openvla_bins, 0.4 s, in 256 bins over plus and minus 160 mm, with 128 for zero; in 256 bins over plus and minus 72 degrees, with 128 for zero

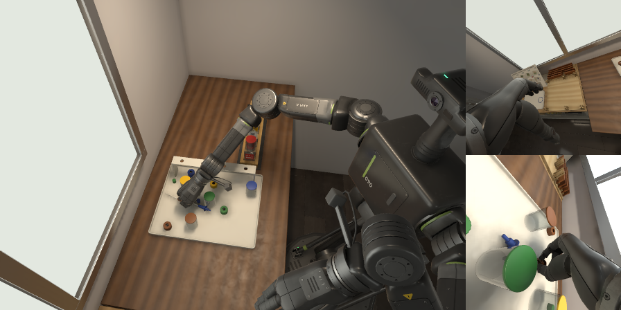R -191 192 1281, -38 38 85, -50 68 -53, 0, tips 16 38 124, 18 59 126, 6 44 66, -10 41 58, -21 40 53. L 104 255 554, 1 62 79, 96 -23 17, 96, tips 15 12 123, 21 -106 124, 4 -106 125, -13 -107 122, -28 -104 102. Base. Camera 1154, 0 -61 -79

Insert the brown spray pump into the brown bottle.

128 119 119 128 128 128 0 128 128 128 128 128 128 128 129 126 128 128 128 128 129 127 128 128 128 128 128 128 255 128 128 128 128 128 128 128 128 128 128 128 128 128 128 128 128 128 128
